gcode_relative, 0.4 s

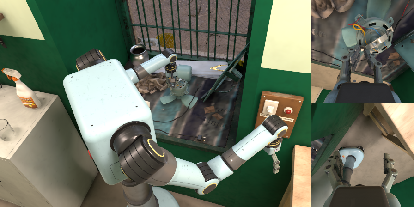R 516 -241 248, 0 0 -100, 0 -100 0, 104. L 444 458 136, 1 0 -100, 92 -40 1, 13. Camera -50 -677 1342, 21 65 -73, 90 -43 -12

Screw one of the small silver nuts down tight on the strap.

T1 G91 G1 X0.0 Y-0.1 Z0.0
T2 G91 G1 X-3.5 Y1.8 Z-0.5 A0.2 B0.4 C-25.2 S8.9
